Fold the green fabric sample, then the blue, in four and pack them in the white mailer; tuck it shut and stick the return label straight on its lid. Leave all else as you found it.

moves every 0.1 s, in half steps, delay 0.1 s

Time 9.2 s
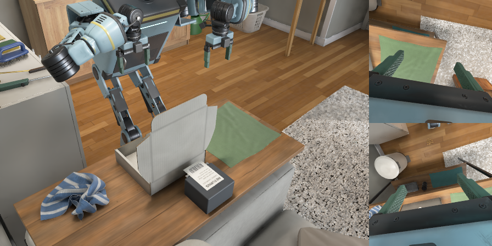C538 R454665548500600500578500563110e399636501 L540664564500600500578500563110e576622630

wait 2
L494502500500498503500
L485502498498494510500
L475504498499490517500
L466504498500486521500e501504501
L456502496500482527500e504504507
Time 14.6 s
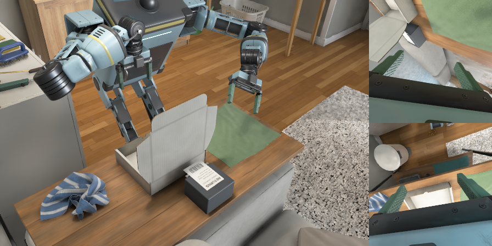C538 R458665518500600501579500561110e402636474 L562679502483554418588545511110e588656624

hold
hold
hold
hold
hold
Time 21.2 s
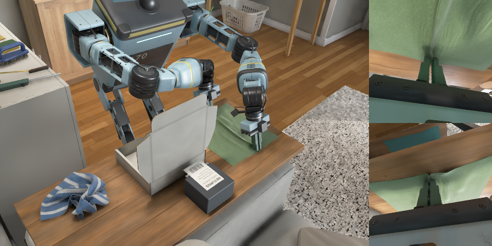C538 R534715536520595476578500563002e469650497 L578715486519595476578501563007e569655576

hold
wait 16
R504486502 L501488501501500499500
R510462505503500500500 L501462504
R516440512506500495500 L506438510497500500495
R516432518506500492500 L513430518497498503500
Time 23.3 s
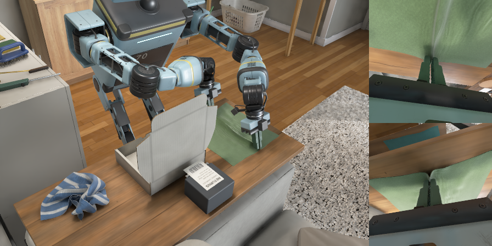C538 R536711536519595477578500563002e470648498 L578712487519595476578500563005e570653576

R520428522509498489500e500468497 L519426521498498504500
R523426525511498488500e501464499 L521424524497498505500
R524424524511498488500e503468500 L523424525496498504500
R524424527511498488500e503474503 L524426527496498504500e525464528
R525430528512500487500e504476504 L527430527497498505500
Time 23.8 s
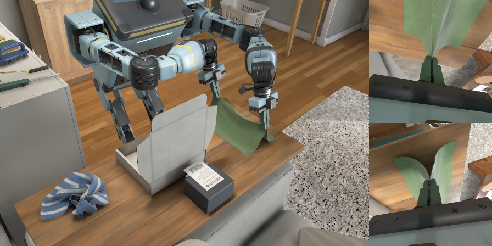C538 R541691542529594485576486564002e470640497 L583691493516595473577505564002e577645584

R528438531514500485500 L529438530497500505500
R536456538514498485500 L534458539495500507500
R541474546515498484500 L541474546495500507500
R548488554515500481500 L548490551495500507500
R548498557515500481500 L549500553495500507500
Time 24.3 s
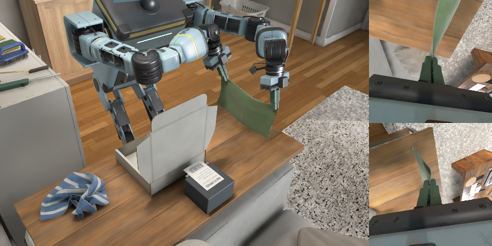C538 R550677552542590497572468561002e473637500 L592677503512594469576512564002e584639594

R541504549515500484500e516518521 L542506548495498507500
R530506537512500487500 L532508539494500505500e516504545
R516508521508500491500 L514510522
R500512506 L500512506499500501500
R480518486499500501500 L481520488503498500500
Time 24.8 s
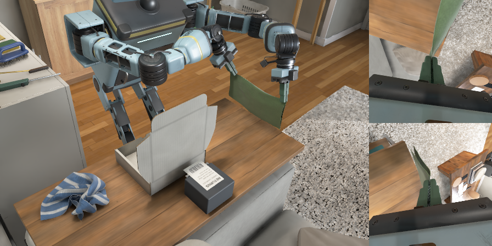C538 R560677563554584507567452557002e477641505 L602678514507593465575518563002e589641607

R466520471494500505500 L466520471
R456522462492500509500 L454522460502500496500
R449524457491500511500 L449524457503500495500
R446528454489500512500 L447526456503500495500
R449530454488500513500e473496470 L447528456504500496500
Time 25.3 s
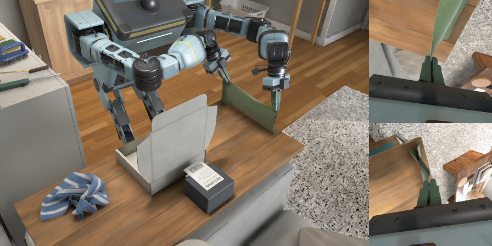C538 R550683556550587502569459559002e471643499 L592684506509594467575515564002e586644600

R453536459488500513500e477496475 L450536459504500496500e476506452
R456544462488500513500e480502480 L456542462503500495500
R457548463488500516500 L458546465503500495500
R460552464488500516500 L460552466503500495500
R460554466486500515500 L461552465503500495500
